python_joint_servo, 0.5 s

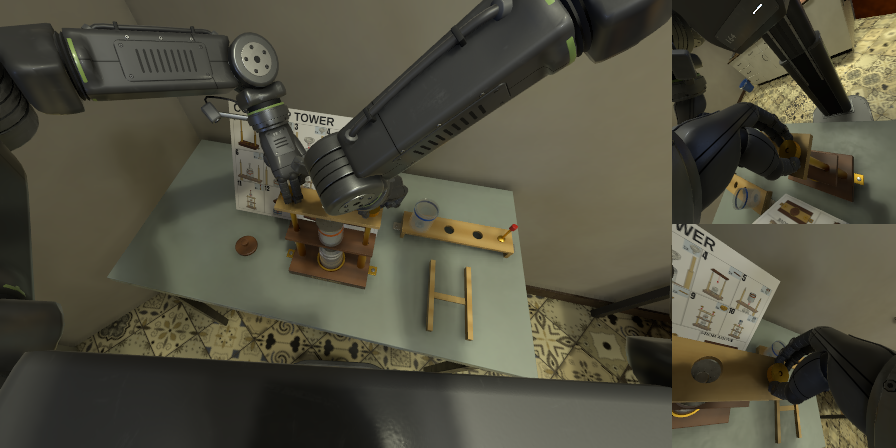R joints 128 3 -127 125 86 -75 151, 403 -44 283, 0 0 -100, 78 -63 0, 21, tips 12 23 104, 20 56 105, 5 56 105, -8 36 47, -18 35 43. L joints 103 35 -112 94 137 -79 -101, 430 110 284, 0 0 -100, 85 53 0, 21, tips 13 -22 104, 20 -56 105, 5 -56 105, -8 -36 47, -19 -35 43. Torso joints 767. Base. Head 3 59. Camera 123 5 681, 52 3 -85, 5 -100 0
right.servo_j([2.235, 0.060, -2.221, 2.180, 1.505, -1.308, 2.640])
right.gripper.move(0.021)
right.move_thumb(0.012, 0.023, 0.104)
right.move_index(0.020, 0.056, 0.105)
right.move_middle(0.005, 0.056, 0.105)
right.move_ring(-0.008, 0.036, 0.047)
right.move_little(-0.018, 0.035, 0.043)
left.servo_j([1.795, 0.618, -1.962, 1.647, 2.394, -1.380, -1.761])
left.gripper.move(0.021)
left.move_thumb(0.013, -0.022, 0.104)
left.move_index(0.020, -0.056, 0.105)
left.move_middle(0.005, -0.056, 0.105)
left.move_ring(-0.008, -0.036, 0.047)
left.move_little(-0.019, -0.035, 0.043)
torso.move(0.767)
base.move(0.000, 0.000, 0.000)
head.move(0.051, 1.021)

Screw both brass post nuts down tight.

right.servo_j([2.248, 0.356, -2.319, 2.390, 0.921, -0.952, 2.023])
right.gripper.move(0.029)
right.move_thumb(0.012, 0.018, 0.104)
right.move_index(0.021, 0.060, 0.105)
right.move_middle(0.005, 0.061, 0.105)
right.move_ring(-0.008, 0.035, 0.047)
left.servo_j([1.985, 0.835, -2.166, 1.974, 2.267, -0.753, -0.950])
left.gripper.move(0.029)
left.move_thumb(0.013, -0.018, 0.104)
left.move_index(0.020, -0.060, 0.105)
left.move_middle(0.005, -0.060, 0.105)
left.move_little(-0.018, -0.034, 0.043)
